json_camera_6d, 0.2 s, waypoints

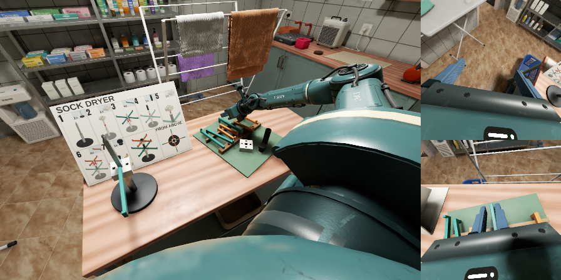R 70 -125 818, -51 8 85, 73 -48 49, 19. L -560 259 56, -62 15 77, 59 -55 59, 110. Base. Head -43 44. Camera 553, 0 -73 -69
{"right": {"position": [0.070, -0.125, 0.818], "rotation": [-0.447, -0.876, -0.183, 0.732, -0.476, 0.488], "gripper": 0.019}, "left": {"position": [-0.560, 0.259, 0.056], "rotation": [-0.509, -0.821, -0.258, 0.593, -0.552, 0.587], "gripper": 0.110}, "base": [0.000, 0.000, 0.000], "head": [-0.759, 0.760]}

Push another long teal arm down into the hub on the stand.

{"right": {"position": [0.061, -0.119, 0.837], "rotation": [-0.449, -0.872, -0.194, 0.728, -0.483, 0.486], "gripper": 0.019}, "left": {"position": [-0.561, 0.258, 0.056], "rotation": [-0.509, -0.821, -0.257, 0.593, -0.551, 0.587], "gripper": 0.110}, "base": [0.000, 0.000, 0.000], "head": [-0.759, 0.760]}
